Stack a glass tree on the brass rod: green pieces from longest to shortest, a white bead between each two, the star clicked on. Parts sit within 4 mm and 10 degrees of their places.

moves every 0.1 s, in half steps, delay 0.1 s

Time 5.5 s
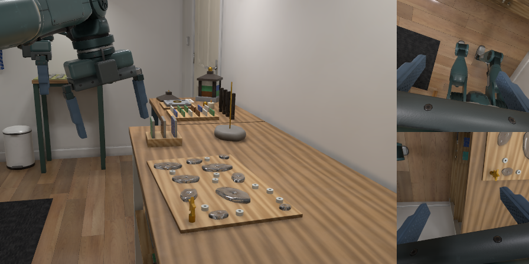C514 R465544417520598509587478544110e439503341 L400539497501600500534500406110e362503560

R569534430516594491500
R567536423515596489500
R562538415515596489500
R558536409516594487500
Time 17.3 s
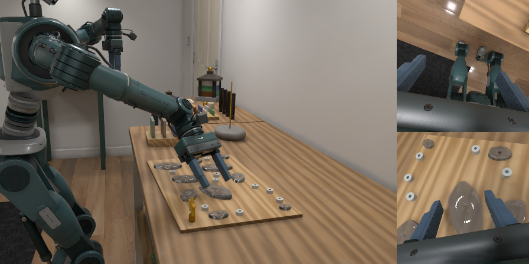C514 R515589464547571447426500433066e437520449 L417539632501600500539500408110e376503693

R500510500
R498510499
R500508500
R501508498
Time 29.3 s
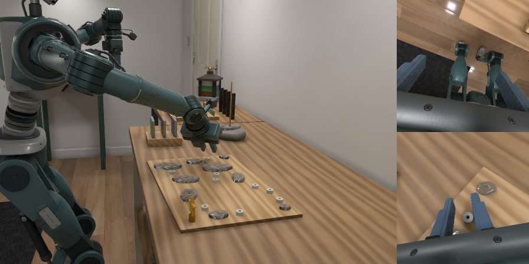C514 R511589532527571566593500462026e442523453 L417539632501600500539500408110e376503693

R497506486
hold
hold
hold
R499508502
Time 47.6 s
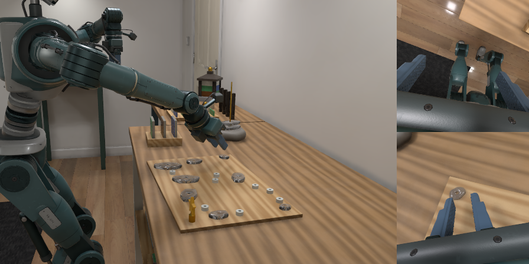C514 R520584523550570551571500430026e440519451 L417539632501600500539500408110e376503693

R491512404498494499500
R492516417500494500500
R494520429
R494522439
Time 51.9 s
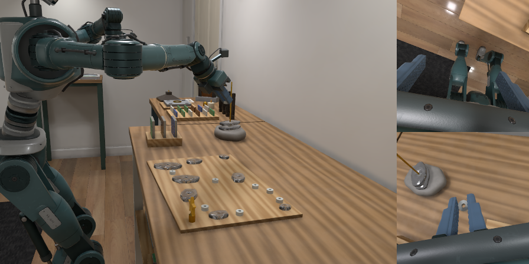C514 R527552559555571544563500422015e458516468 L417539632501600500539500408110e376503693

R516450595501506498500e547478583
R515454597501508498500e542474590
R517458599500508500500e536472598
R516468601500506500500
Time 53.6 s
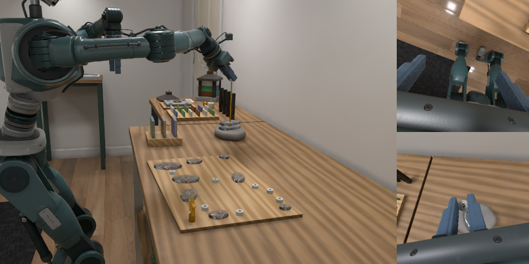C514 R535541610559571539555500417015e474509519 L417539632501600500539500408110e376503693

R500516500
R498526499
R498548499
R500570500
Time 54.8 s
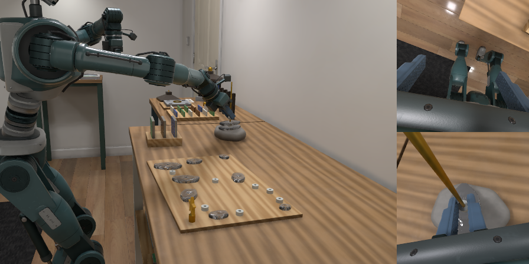C514 R535579610559571539555500417015e473527521 L417539632501600500539500408110e376503693

hold
R500504500
hold
hold
R500502500500500500511
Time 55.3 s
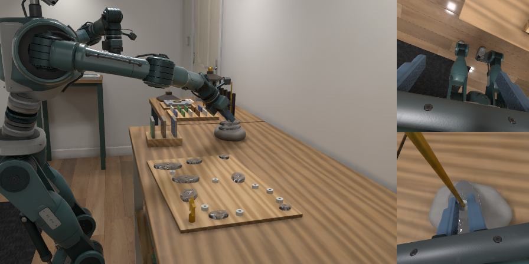C514 R535581610559571539555500417015e473528521 L417539632501600500539500408110e376503693

R498498499
R495490496
R488482491499500502540
R471476476500498500540
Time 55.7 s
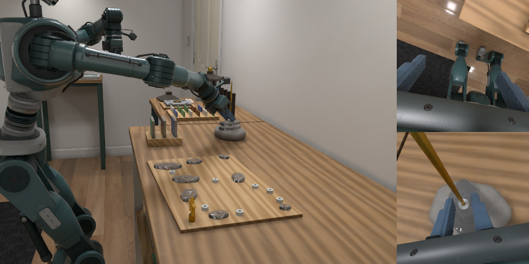C514 R535580609559571539555500417030e473528521 L417539632501600500539500408110e376503693

R455478456500492500540
R446488431500484500540
R446500414500474500540
R447510406499466502532e476486381
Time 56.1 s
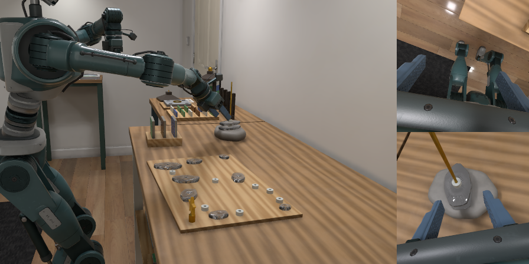C514 R524577596555570545564499423071e472525500 L417539632501600500539500408110e376503693

R447512401499464502500e466482381
R447512399502464501500e456480383
R447514401502464501500
R449512402499464502500
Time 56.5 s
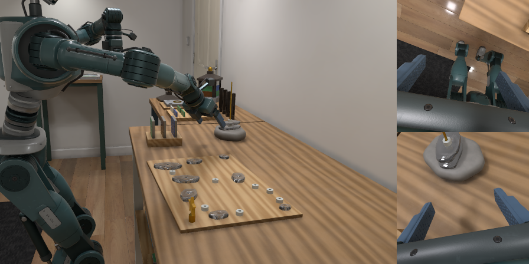C514 R514579577543570557580500440094e466522481 L417539632501600500539500408110e376503693

R447512399499464502500
R449512400500464500500
R450512398500464500500
R448512398500464500500
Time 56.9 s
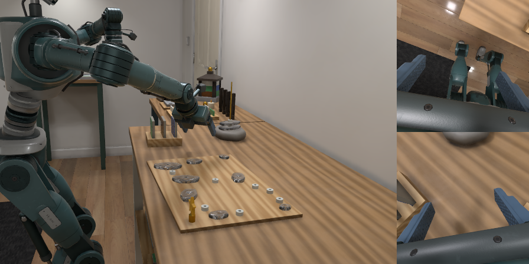C514 R503582556526571565593500463094e453519462 L417539632501600500539500408110e376503693

R448510398500464500500
R448512398500464500500
R449512400502464501500
R453514408502470501500
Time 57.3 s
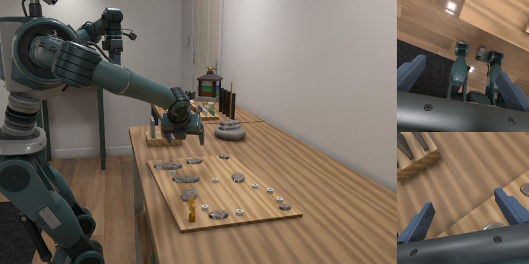C514 R491584535509571570599500488094e437518449 L417539632501600500539500408110e376503693

R458516417500478500500
R463522430500486500500
R470524441499490502500
R478520457
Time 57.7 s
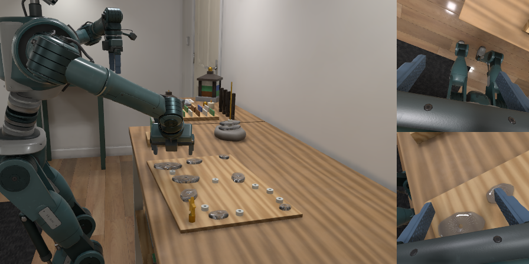C514 R482588518498570571600500503094e427516444 L417539632501600500539500408110e376503693

R487514473
R494508487
hold
R500500500
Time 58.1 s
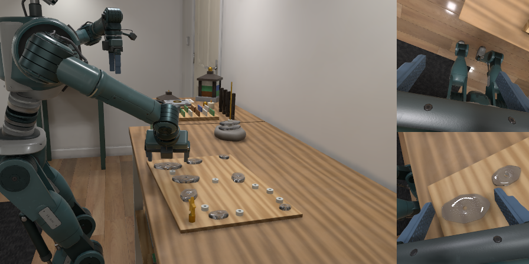C514 R480590513497571571600500504094e424515443 L417539632501600500539500408110e376503693

hold
R500502500
R500508500
R500514500
R500516500
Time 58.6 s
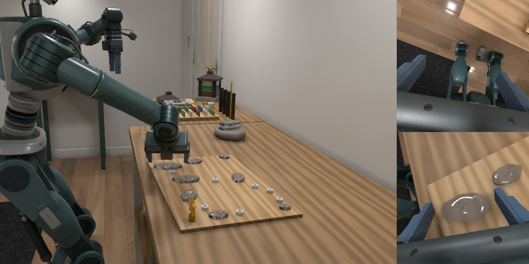C514 R480591513497571571600500504094e425515443 L417539632501600500539500408110e376503693

R500516500
R500512500
R500508500
hold
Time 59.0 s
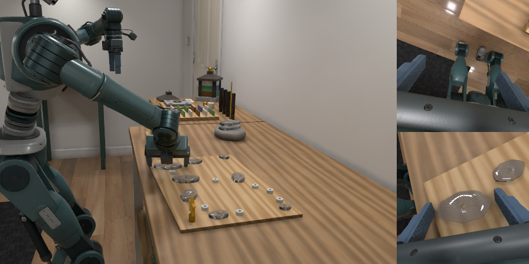C514 R480594513497571571600500504094e426516443 L417539632501600500539500408110e376503693

hold
R500502500500500500476
hold
hold
hold
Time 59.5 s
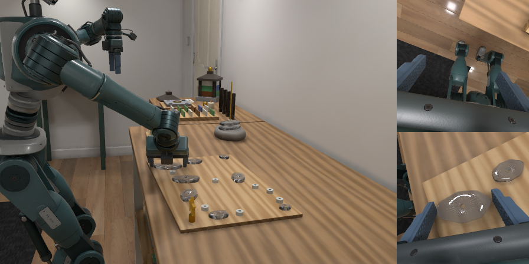C514 R480594513498570571600500504084e426516443 L417539632501600500539500408110e376503693

hold
hold
R498492499
R499478502
R507458509500502500500
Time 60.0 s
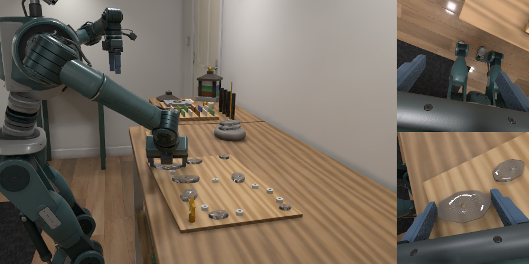C514 R480594513497571571600500504083e426516443 L417539632501600500539500408110e376503693

R516444519500506500500
R529440542500514500500
R542446562501520498500
R550450576501524498500
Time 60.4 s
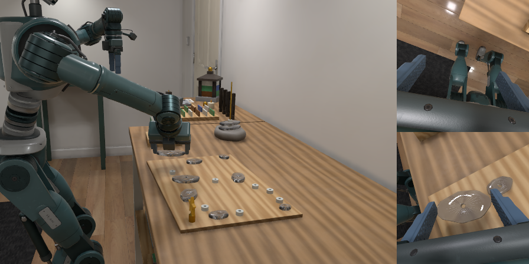C514 R483584517501571571600500499083e424514443 L417539632501600500539500408110e376503693

R553450579500528500500
R554448582500528500500
R552448581500528500500
R551448583502528501500e558502534
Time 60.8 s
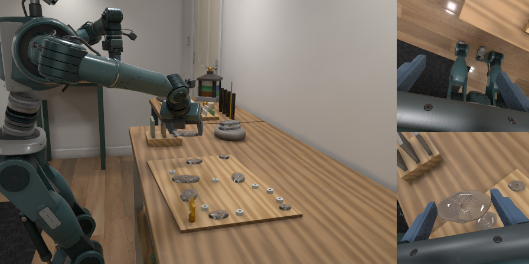C514 R494573534514571569598500480083e433516446 L417539632501600500539500408110e376503693

R549448582502528501500e562496540
R549448582500530500500e564492545
R547450581500530500500
R545448581500528500500
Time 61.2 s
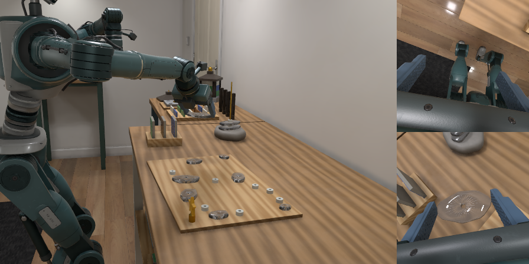C514 R505562551528571565592500460083e446516455 L417539632501600500539500408110e376503693

R544448580500528500500
R542448579500530500500
R541448581501530498500
R540448583501530498500
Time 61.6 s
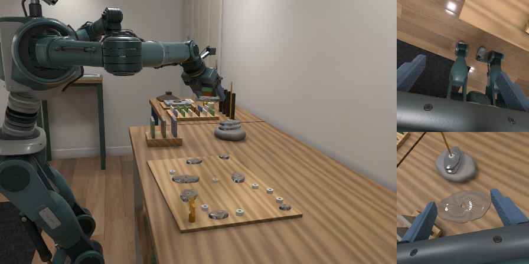C514 R514551569541571557582500442083e459513470 L417539632501600500539500408110e376503693

R540448585502530501500e546466596
R540456585500528500500
R543466586500524500500
R545482587500522500500
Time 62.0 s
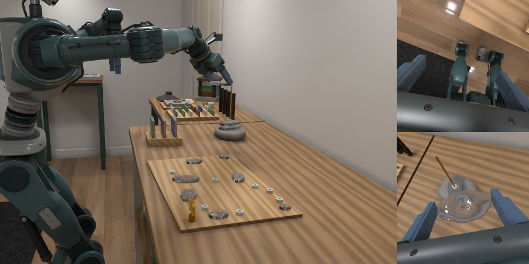C514 R523540587552571547567500426083e469507490 L417539632501600500539500408110e376503693

R545494582501518498500
R535504568501512498500
R529510552500508500500
R521512534500504500500
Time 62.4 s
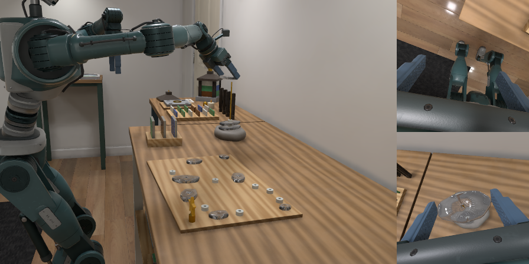C514 R532538604558571540557500418083e473505512 L417539632501600500539500408110e376503693

R513512520
R505508509
hold
R500500500
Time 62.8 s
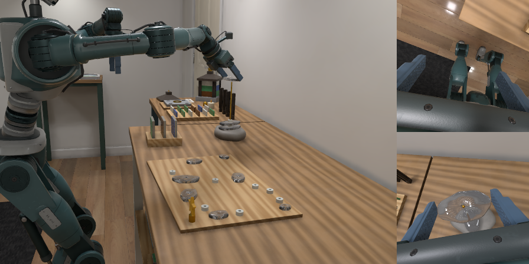C514 R535540609559571539555500417083e473506519 L417539632501600500539500408110e376503693

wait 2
R501502503
R502506505
R501508503
R500510500
R500516500
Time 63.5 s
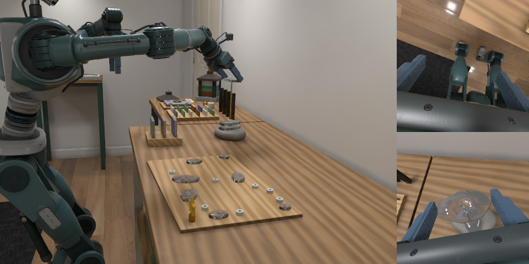C514 R535541610559571539555500417083e473507520 L417539632501600500539500408110e376503693

R500524500
R500546500
R500566500
R500578500
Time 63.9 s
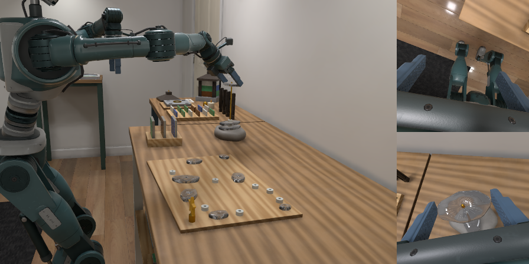C514 R536547610559571539555500417083e474510520 L417539632501600500539500408110e376503693

R498584499e499534497
R498586499e500534506
R500586500
R500576500
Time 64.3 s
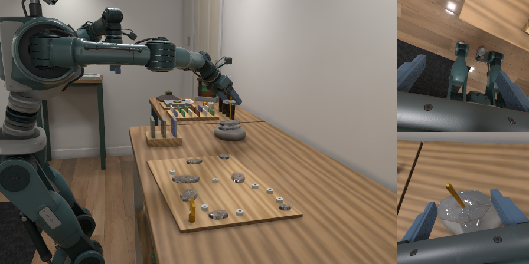C514 R536565610559571539555500417083e474517520 L417539632501600500539500408110e376503693

R499560497
R498538499
R500522500
R500510500
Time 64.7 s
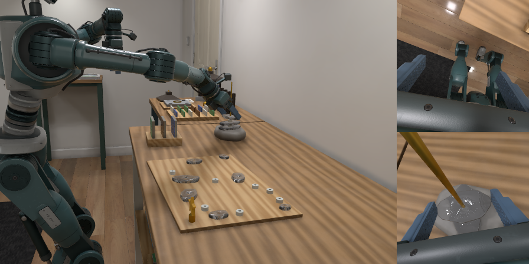C514 R536578610559571539555500417083e473524521 L417539632501600500539500408110e376503693

hold
hold
R500502500500500500510
R500502500500500500509
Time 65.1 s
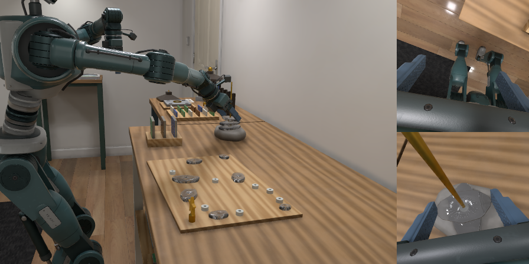C514 R536579610559571539555500417083e473525521 L417539632501600500539500408110e376503693

R500500500
hold
R500496500
R497490497
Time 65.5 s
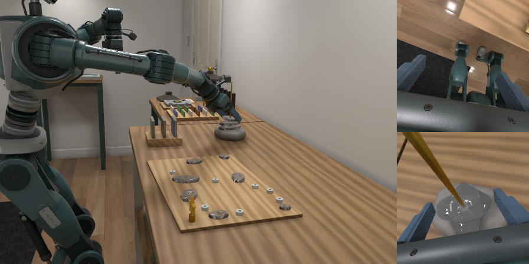C514 R536579610559571539555500417092e473525521 L417539632501600500539500408110e376503693

R488482491
R475476477
R463478457500500500460
R465490430500498500460e499484416
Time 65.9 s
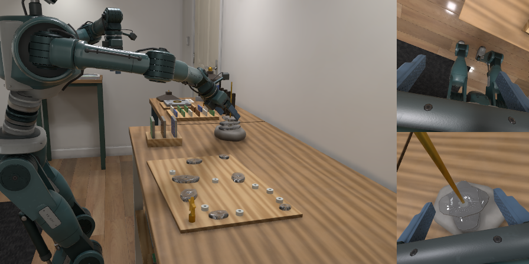C514 R533576608559571539555500417092e473523517 L417539632501600500539500408110e376503693

R473500410499496502460
R482508398499494502460
R486510393500494500460
R487514392500496500465
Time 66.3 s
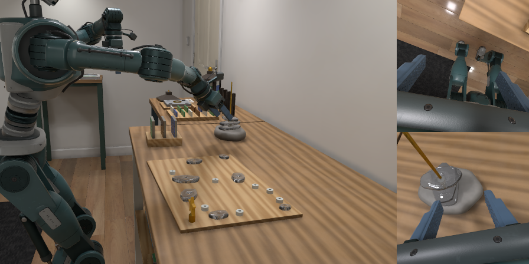C514 R527575590558571541557500418061e472521498 L417539632501600500539500408110e376503693

R488514394499494502500e462492405
R488512394499494502500e455488407
R490510395500496500500e450492414
R488512396500496500500e447492421
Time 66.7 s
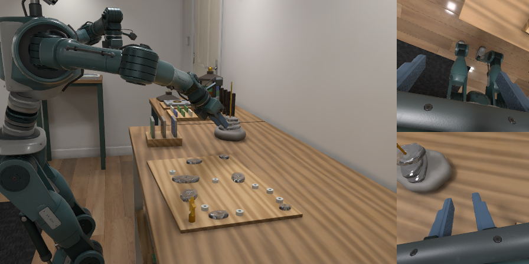C514 R524577567556571543561500420026e464520477 L417539632501600500539500408110e376503693

R488512394500494500500
R488512394500494500500
R490512395499494502500
R490512395
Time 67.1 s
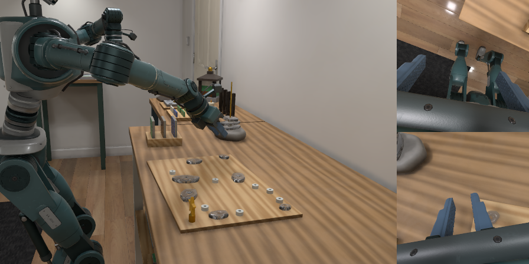C514 R521580544555570545564500423026e451519460 L417539632501600500539500408110e376503693

R490510395500496500500
R488512394500494500500
R489512392500494500500
R489512392500494500500
